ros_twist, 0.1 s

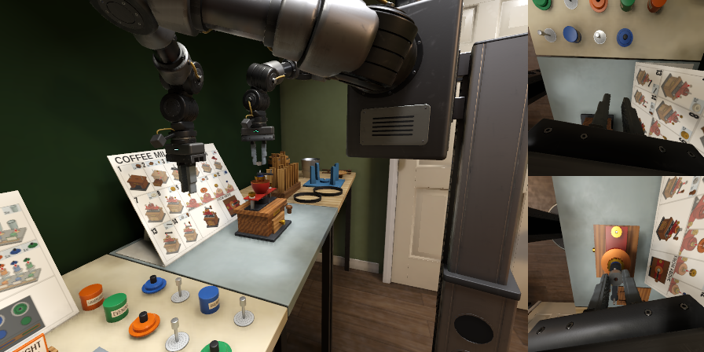R 490 17 1111, 0 0 -100, 90 43 0, 23. L 509 311 1076, 0 0 -100, 100 -1 0, 21. Base. Camera -33 698 1227, 58 -79 -19, -81 -59 -4

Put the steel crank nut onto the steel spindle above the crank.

right_twist: {linear: {x: -0.004, y: 0.004, z: -0.052}, angular: {x: 0.00, y: 0.00, z: 0.00}}
right_gripper: {position: 0.013}
left_twist: {linear: {x: 0.000, y: 0.000, z: 0.000}, angular: {x: 0.00, y: 0.00, z: 0.00}}
left_gripper: {position: 0.021}
cmd_vel: {linear: {x: 0.000, y: 0.000}, angular: {z: 0.00}}
